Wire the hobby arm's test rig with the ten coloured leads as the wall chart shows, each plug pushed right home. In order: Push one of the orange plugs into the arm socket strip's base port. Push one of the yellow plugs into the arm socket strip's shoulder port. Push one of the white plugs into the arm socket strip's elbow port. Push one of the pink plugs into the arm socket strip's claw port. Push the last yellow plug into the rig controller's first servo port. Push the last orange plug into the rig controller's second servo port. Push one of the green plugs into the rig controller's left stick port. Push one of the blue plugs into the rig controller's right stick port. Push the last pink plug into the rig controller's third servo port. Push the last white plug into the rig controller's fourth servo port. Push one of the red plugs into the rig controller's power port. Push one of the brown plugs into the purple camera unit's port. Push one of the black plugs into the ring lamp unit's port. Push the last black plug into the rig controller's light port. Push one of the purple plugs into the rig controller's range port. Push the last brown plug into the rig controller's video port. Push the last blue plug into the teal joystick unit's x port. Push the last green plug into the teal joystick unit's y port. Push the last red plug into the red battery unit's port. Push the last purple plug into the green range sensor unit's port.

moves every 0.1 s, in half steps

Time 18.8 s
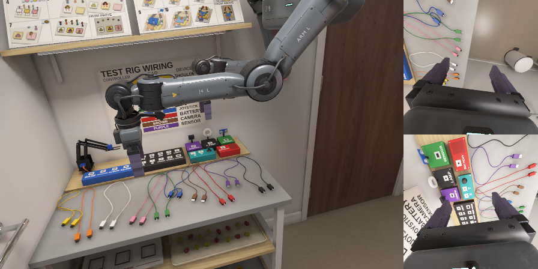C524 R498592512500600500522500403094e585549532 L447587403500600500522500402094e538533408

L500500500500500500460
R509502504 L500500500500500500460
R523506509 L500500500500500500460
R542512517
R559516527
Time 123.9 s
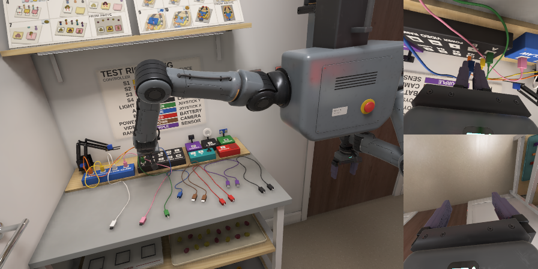C524 R661684501500600500402500481094e666615412 L426632506482562577402500478015e466528415

hold
hold
L500502500
L502506498
L502510498
L500510500
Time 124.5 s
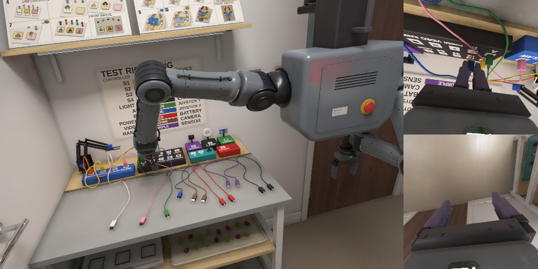C524 R661684501500600500402500481094e666615412 L426633506482562577402500478015e466529416

L500510500
L500510500
L500510500
L500510500
L500510500
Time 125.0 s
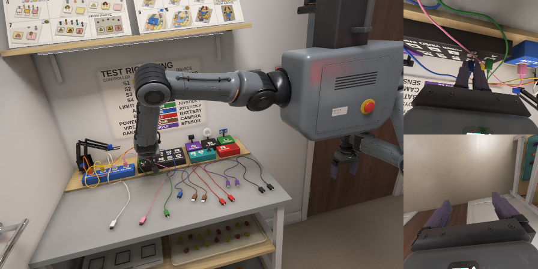C524 R661684501500600500402500481094e666615412 L426636506482561577402500478015e465531417

L500510500
L500512498
L500514498
L500516498
L500514498
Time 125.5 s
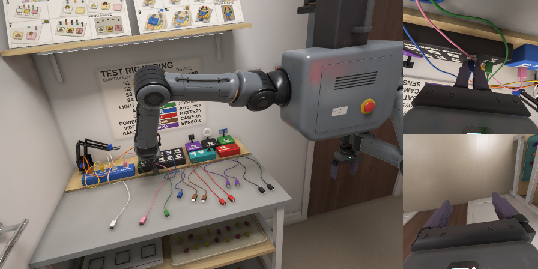C524 R661684501500600500402500481094e666615412 L426637506483561578402500478015e464532417

L500518498
L500520498
hold
L500506498
L500502498
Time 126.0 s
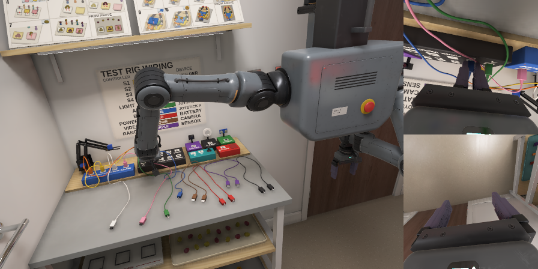C524 R661684501500600500402500481094e666615412 L426639506482561577402500478015e464533418

hold
hold
L500502498500500500513
hold
hold
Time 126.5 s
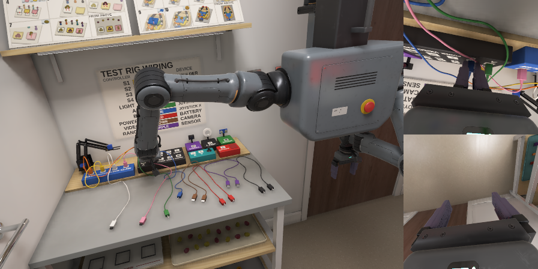C524 R661684501500600500402500481094e666615412 L426639506482561578402500478016e464533418

hold
hold
hold
L500496498
L502482490
L504466480498500498500
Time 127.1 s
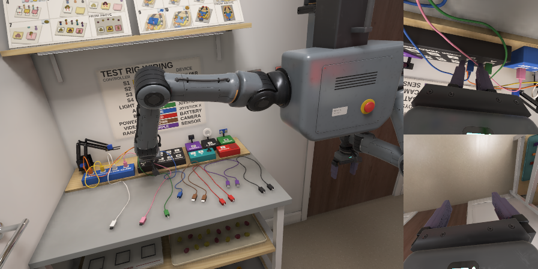C524 R661684501500600500402500481094e666615412 L427638505482561577402500478028e465532417

L507450462492502498500
L507444444484504498503
L508456436476506495500e534424491
L506474436470510493500
L505484438466510493500
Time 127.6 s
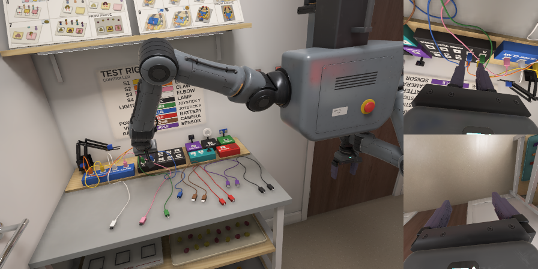C524 R661684501500600500402500481094e666615412 L429626490488574566402500482031e473514413

L504488436464510493500
L504492436466510495500
L504494436466510495500
L506500434464512495500
L504504434464512497503
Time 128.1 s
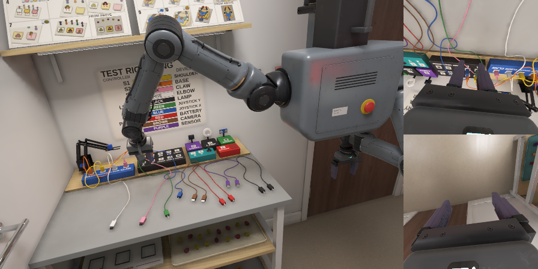C524 R661684501500600500402500481094e666615412 L430624472497592539400500492031e478501420

L504508434466510499500
L504512432466510499500e501480550
L506514432464510499500
L504518432464510499500
L506522432466510501500
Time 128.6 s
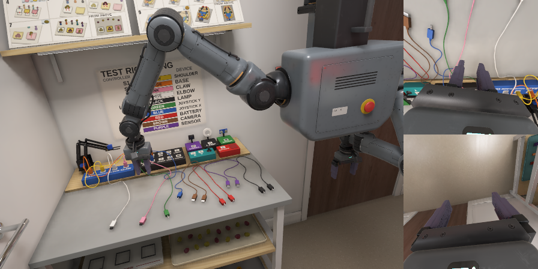C524 R661684501500600500402500481094e666615412 L431627453500600507400500502033e478497433

L506522430466510501500
L506522430466510501500
L504522432466512503500
L504522430466512503500e487518554
L506522430466510505500
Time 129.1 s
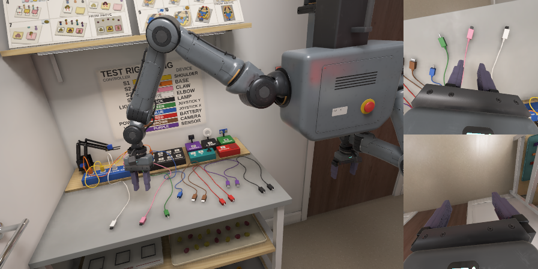C524 R661684501500600500402500481094e666615412 L432633434497597475401500513034e475500445

L506524432464510507500
L504524436466510505500
L503524446470508505500
L503524458472506505500
L503524474478504505500
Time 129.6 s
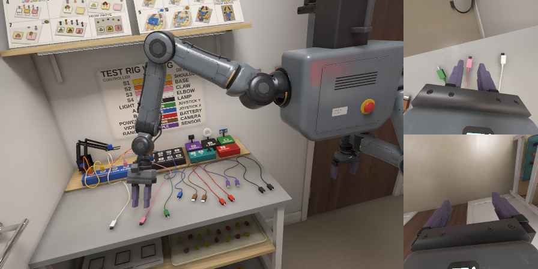C524 R661684501500600500402500481094e666615412 L433640418489585448402500521034e469510455

L500520488484502506500
L500514494488502504500
L500510498492500502500
hold
hold
